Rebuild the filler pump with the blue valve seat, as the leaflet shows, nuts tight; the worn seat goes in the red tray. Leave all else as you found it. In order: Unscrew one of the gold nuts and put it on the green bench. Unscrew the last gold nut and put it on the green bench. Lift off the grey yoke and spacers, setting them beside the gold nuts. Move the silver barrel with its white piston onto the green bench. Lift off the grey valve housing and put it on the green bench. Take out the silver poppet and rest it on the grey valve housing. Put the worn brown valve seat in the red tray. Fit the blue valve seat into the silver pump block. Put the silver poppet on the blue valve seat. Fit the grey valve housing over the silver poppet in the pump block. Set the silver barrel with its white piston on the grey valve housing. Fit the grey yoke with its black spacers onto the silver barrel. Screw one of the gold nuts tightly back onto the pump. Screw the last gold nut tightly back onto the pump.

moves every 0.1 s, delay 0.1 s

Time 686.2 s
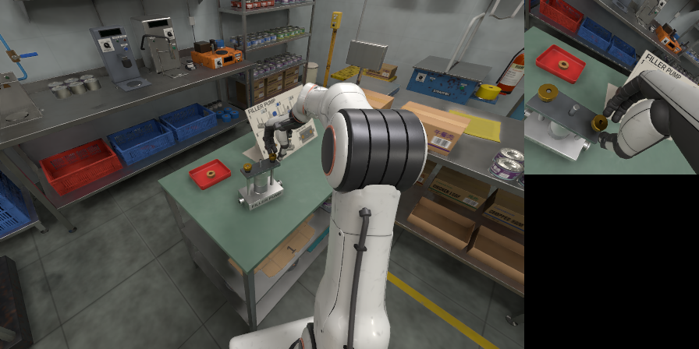C543 R512639430500600499448501585033t517538677i533591678m509592678r486557593l470556584e531545305 E487542

R475499482
R484500480t507508499
R500499484t504506499
R516499491t501501500
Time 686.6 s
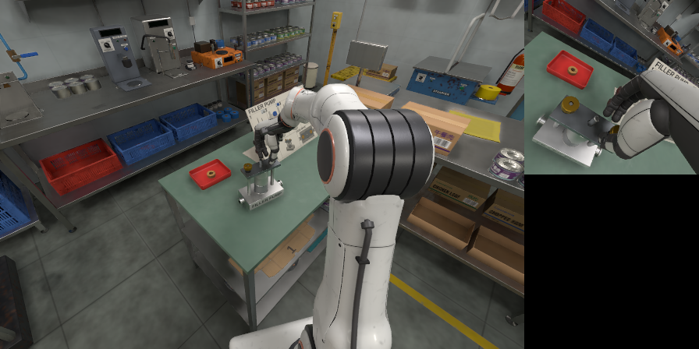C543 R506639423500600500448500585030t522541676i533592678m509592678r486557593l470556584e530542299 E487542

R526499501t499500500
R531499510
R527500515t499499500m499492498
R518500518m500492498
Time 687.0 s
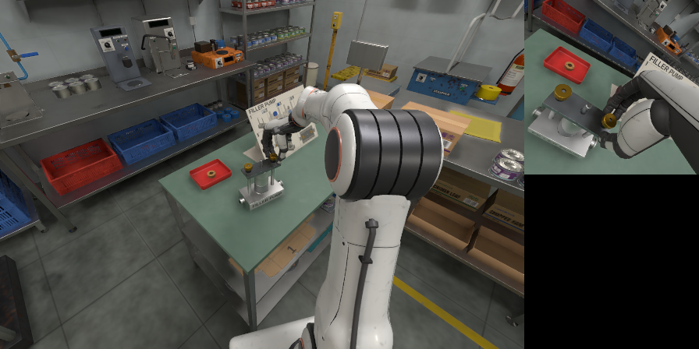C543 R515638425500600500447500585035t522541676i535599679m509595678r486557593l470556584e532543301 E487542

R503500514i499492498m500498499
R486500507i500495499m500501500
R475499497i500499500
R472499488i500501500
